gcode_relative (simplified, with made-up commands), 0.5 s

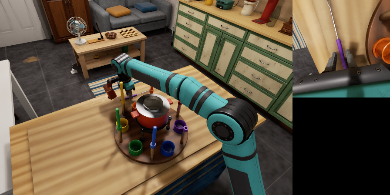R 894 119 34, -2 -14 -99, -100 9 0, 29. Camera 223 486 726, 59 -43 -68, -57 -82 3

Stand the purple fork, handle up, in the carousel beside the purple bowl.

G91 G1 X-0.4 Y-0.2 Z-3.3 A0.2 B0.0 C0.0 S28.7
